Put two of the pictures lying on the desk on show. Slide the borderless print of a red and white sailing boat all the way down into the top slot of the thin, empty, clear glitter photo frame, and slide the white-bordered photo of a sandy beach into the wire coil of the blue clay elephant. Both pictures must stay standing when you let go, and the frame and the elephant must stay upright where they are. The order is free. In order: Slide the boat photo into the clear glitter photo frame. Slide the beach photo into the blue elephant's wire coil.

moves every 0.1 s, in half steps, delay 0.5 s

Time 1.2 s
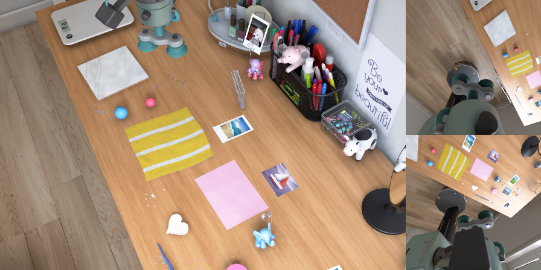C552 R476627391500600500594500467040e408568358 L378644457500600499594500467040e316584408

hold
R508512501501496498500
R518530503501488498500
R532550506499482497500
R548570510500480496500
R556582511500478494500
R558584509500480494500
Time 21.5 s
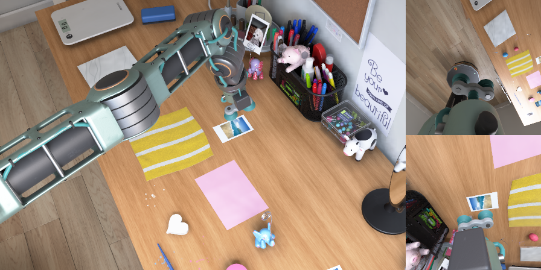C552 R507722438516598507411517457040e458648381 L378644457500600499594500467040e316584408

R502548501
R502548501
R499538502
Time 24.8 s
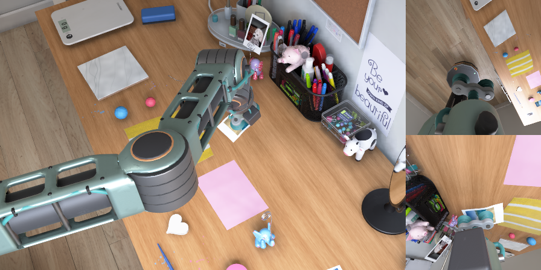C552 R510716427516591538429537440000e475643346 L378644457500600499594500467040e316584408

R512460445524476494500
R513458443524476494500
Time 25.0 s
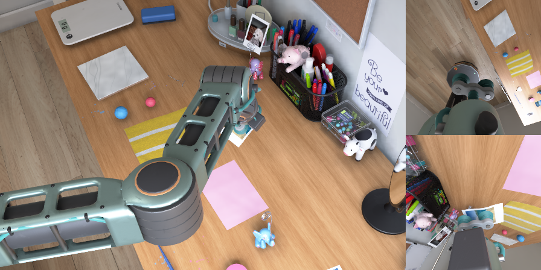C552 R511712422514587547436544437000e477644334 L378644457500600499594500467040e316584408

R511460444524474494500
R511460444524474494500
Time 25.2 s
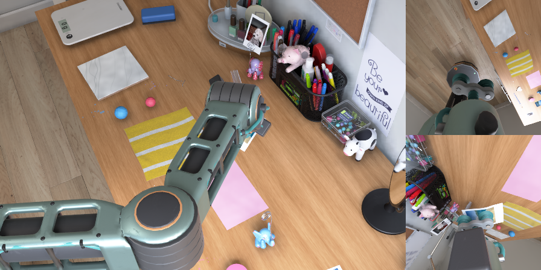C552 R513707416511582556444551435000e478645323 L378644457500600499594500467040e316584408

R512462445524474494500
R514462447524474494500
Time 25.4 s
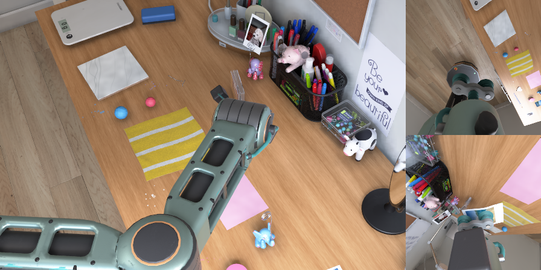C552 R514703410507577564451558435000e477646314 L378644457500600499594500467040e316584408

R511464449524474494500
R510468450524474494500
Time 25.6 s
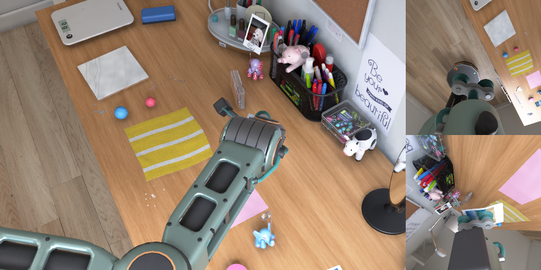C552 R515698404502571571459565436000e476649305 L378644457500600499594500467040e316584408

R510470452524474494500
R508474456524474494500
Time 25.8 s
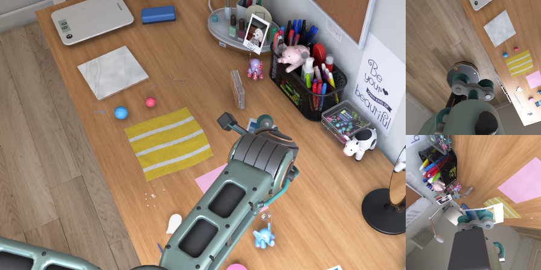C552 R516694398496564577467571438000e474651299 L378644457500600499594500467040e316584408

R509478459524476494500
R508480462524474494500
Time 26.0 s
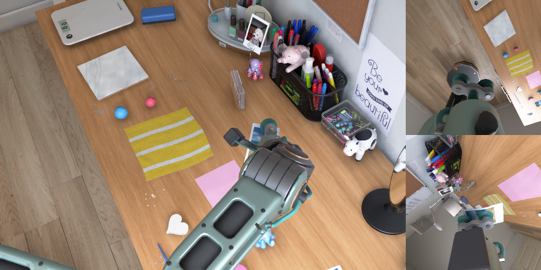C552 R518690392489557581475578442000e472652295 L378644457500600499594500467040e316584408

R504490467521474495500
R500506478517476500500
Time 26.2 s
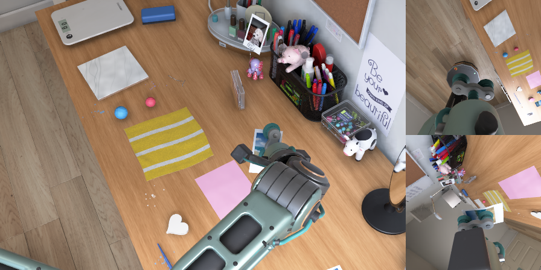C552 R519686386482550585483583447000e472653293 L378644457500600499594500467040e316584408

R502500488515482499500e524470601
R504490495514488497500e517468586
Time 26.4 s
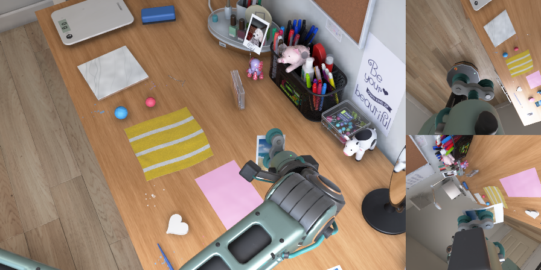C552 R520683381475543587490588453000e472653292 L378644457500600499594500467040e316584408

R507480488515488493500e510468559
R506490485515484493500
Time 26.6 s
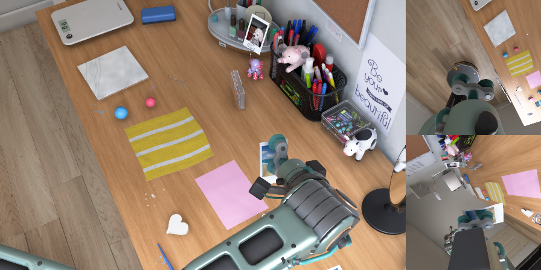C552 R521681377467536587496592461000e472651295 L378644457500600499594500467040e316584408

R503500486517482496500
R502504490513486499500
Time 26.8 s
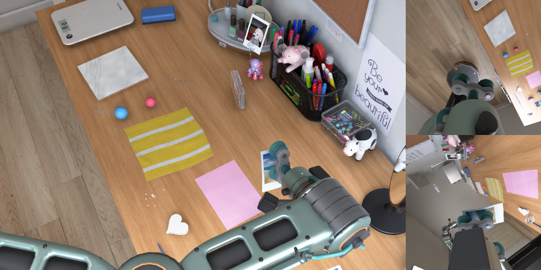C552 R521683374460531586499594466000e475649302 L378644457500600499594500467040e316584408

R500504494507492498500e498506493
hold
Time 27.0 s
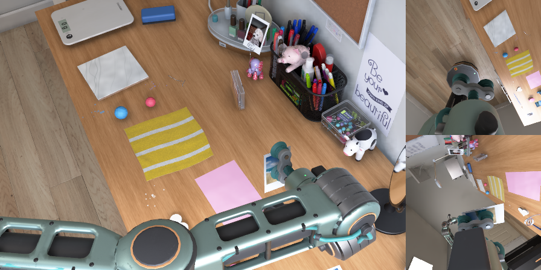C552 R522681373457527586502596472000e477646312 L378645457500600499594500467040e316583408

R498498499503498499500
R498498499
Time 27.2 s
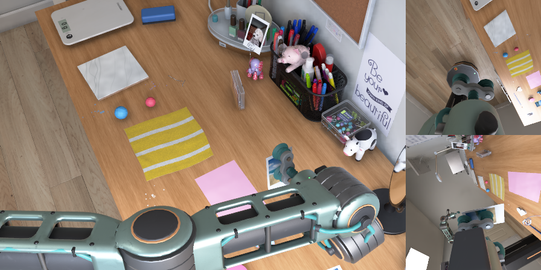C552 R522680372452523584507597478000e477644315 L378644457500600499594500467040e316584408

hold
hold
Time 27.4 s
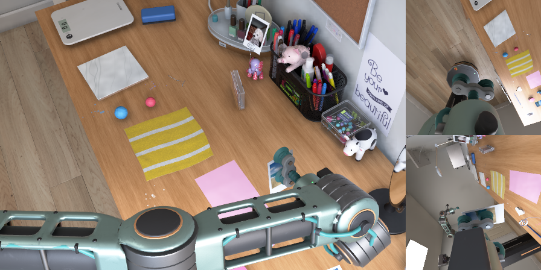C552 R523681371448520583508598482000e477645316 L378644457500600499594500467040e316584408

hold
hold
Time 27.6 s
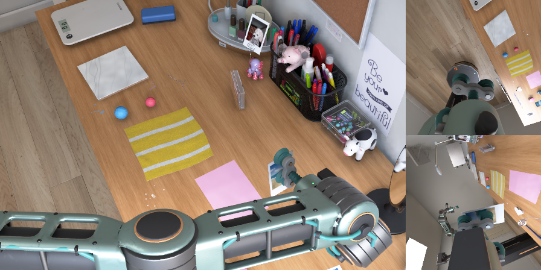C552 R523681370447519583509598483000e477645315 L378644457500600499594500467040e316583408

hold
hold
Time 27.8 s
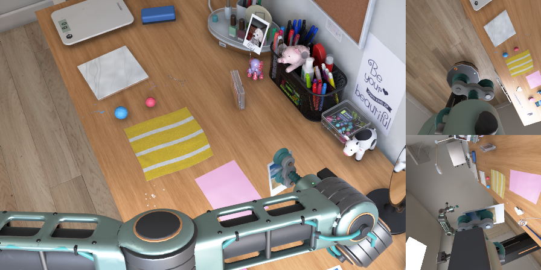C552 R522681370447519582509598483000e477645315 L378644457500600499594500467040e316583408

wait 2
R488502491
R479508481502500501500
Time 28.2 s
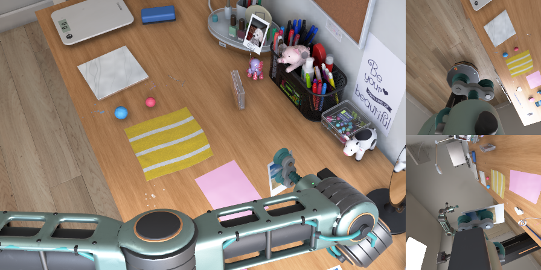C552 R523681370447519582509598483000e477645315 L378644457500600499594500467040e316583408

R472512472504500501500
R469514469
R476516474502500501500
R484518481502498501500e498508478
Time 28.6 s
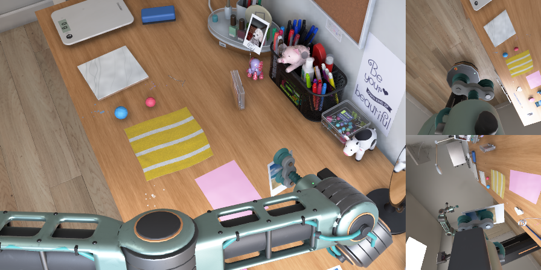C552 R522681370447519582509598483000e477645315 L378644457500600499594500467040e316583408

R491514490502498501500e498510482
hold
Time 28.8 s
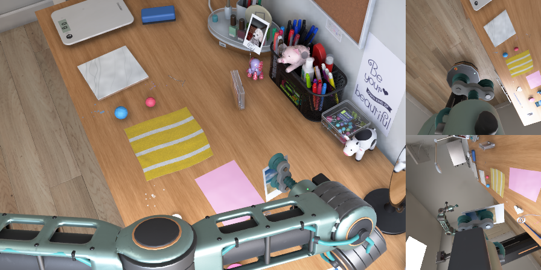C552 R519682368447518583509598484000e477645313 L378644457500600499594500467040e316583408

hold
hold
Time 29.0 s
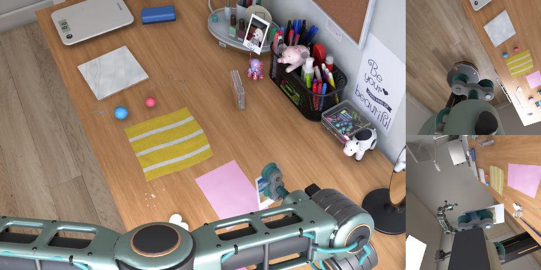C552 R516684364447517583508598485000e476645310 L378644457500600499594500467040e316583408

hold
hold
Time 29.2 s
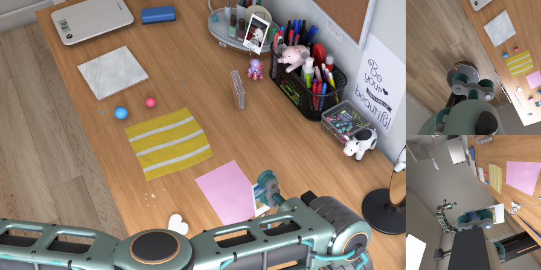C552 R515686362446516583508599486000e476645308 L378645457500600499594500467040e316584408

hold
hold
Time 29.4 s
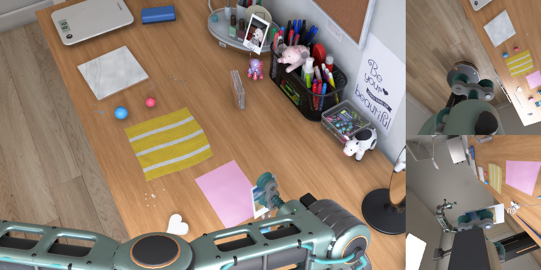C552 R515686362446516583508599486000e476646307 L378644457500600499594500467040e316584408

hold
hold
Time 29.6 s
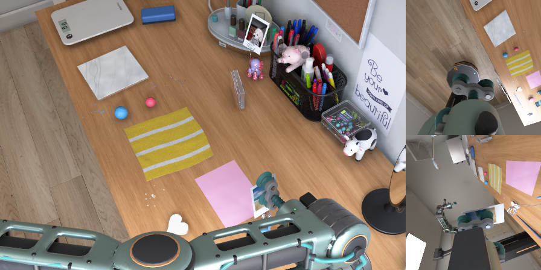C552 R515686362446516583508599486000e476646308 L378644457500600499594500467040e316584408

hold
R500506500
R499512502503498499500
R499510502
R497506501
R497504501
R497504501
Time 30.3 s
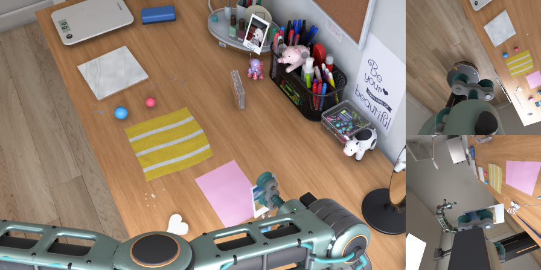C552 R515686362446516583508599486000e476646308 L378644457500600499594500467040e316584408

hold
R499502502
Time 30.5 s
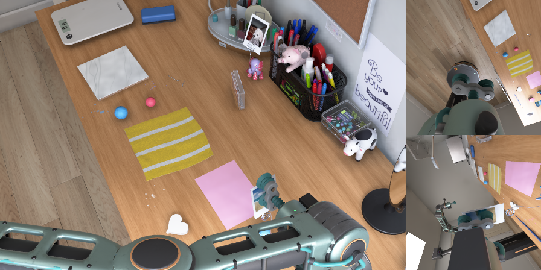C552 R515688363446516582509599487000e476647307 L378644457500600499594500467040e316584408

R500504500
R501506498500500500500
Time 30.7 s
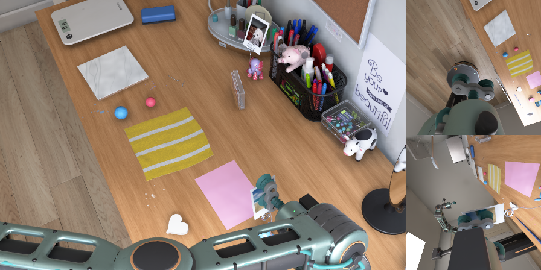C552 R515688363446516583509599487000e476648306 L378644457500600499594500467040e316584408

R501508498
R501510496
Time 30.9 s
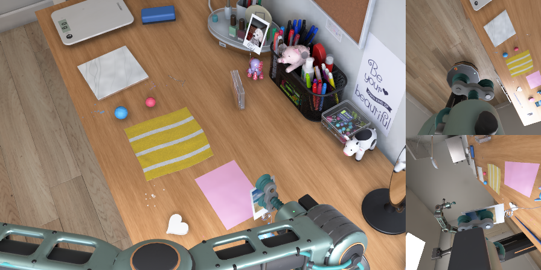C552 R514689363446516582509599487000e476648306 L378644457500600499594500467040e316584408

R501512496
R501512498
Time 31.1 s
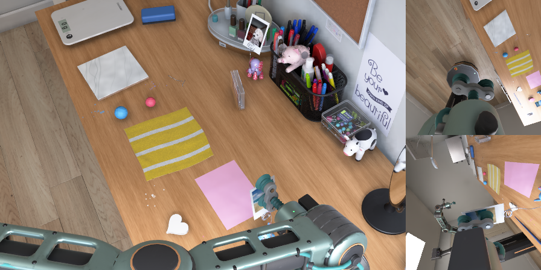C552 R514689363446516582509599487000e476648306 L378644457500600499594500467040e316584408

R501508498
hold
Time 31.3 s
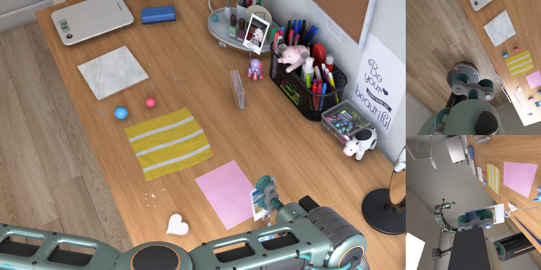C552 R515690363446516582509599487000e476649305 L378644457500600499594500467040e316584408

hold
hold
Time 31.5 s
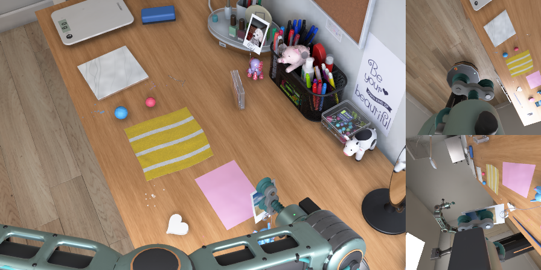C552 R515691362446516582509599487000e475650305 L378644457500600499594500467040e316584408

R498500499500500500530
hold
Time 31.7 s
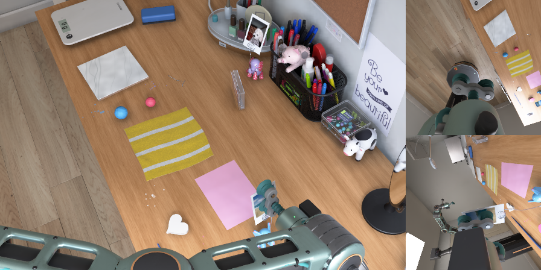C552 R515693362446516582509599487000e475651304 L378644457500600499594500467040e316584408

hold
hold
hold
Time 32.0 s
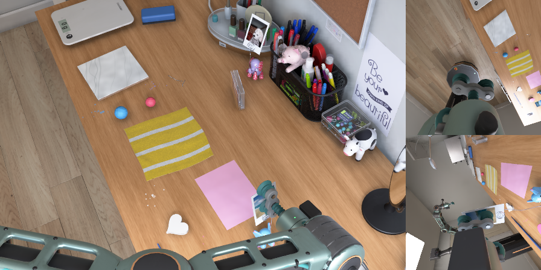C552 R515693362446516582509599487000e475651304 L378644457500600499594500467040e316584408

hold
R500500500
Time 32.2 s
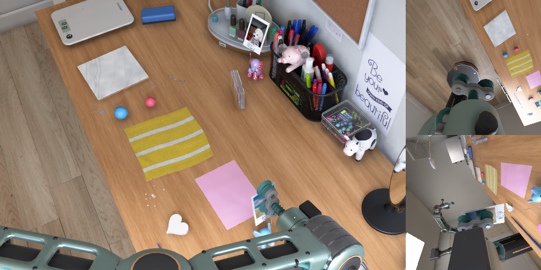C552 R515693362446516582509599487000e475651304 L378644457500600499594500467040e316584408

hold
R501498496
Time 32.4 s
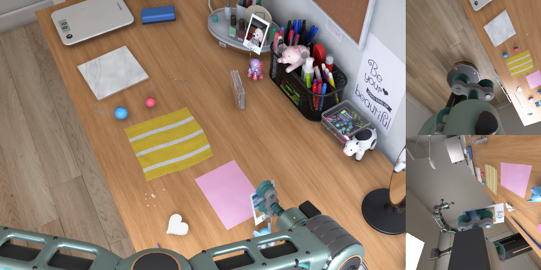C552 R515693362446516582509599486040e475651304 L378644457500600499594500467040e316584408

R504498495
R504498495
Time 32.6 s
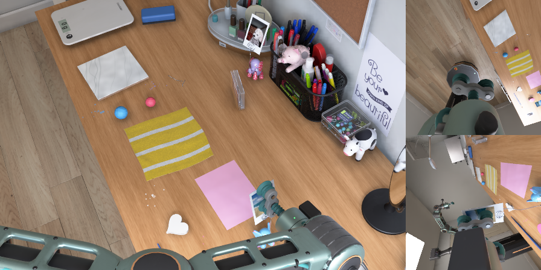C552 R515693362446516582509599487040e475651304 L378644457500600499594500467040e316584408

R502498494
R506496490
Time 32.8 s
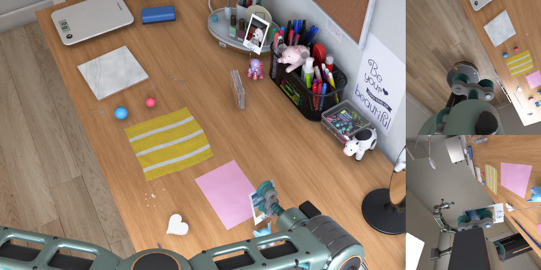C552 R515693362446516582509599487040e475651304 L378644457500600499594500467040e316584408

R514490480
R521486467
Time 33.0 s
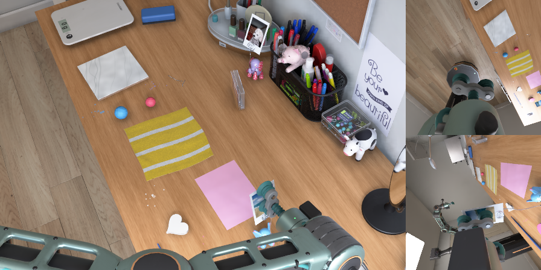C552 R515693362446516582509599487040e475651304 L378644457500600499594500467040e316584408

R526482459
R526482461
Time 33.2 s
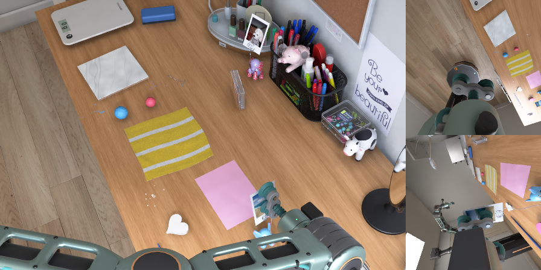C552 R516693361446516582509599487040e475651304 L378644457500600499594500467040e316584408

R518484469
R512490481
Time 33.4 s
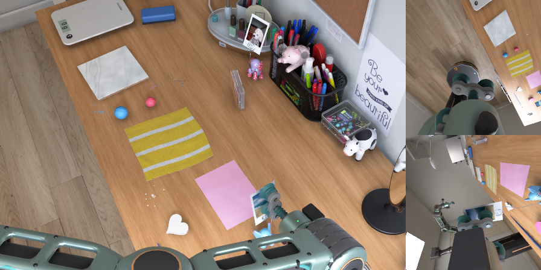C552 R516692360446516582509599487040e475650304 L378644457500600499594500467040e316584408

R505496491
hold
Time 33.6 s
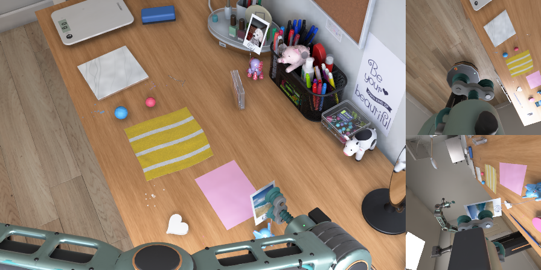C552 R519691356446516582509599487040e476649306 L378644457500600499594500467040e316584408

hold
hold
